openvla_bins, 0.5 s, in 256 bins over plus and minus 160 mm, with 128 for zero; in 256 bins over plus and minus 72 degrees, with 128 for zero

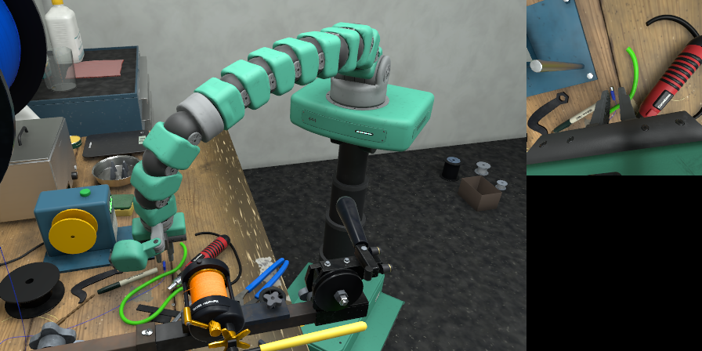R -231 188 1036, -4 72 69, 98 -11 17, 16. Camera 736, 0 -85 -53

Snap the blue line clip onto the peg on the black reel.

127 137 132 128 128 128 38
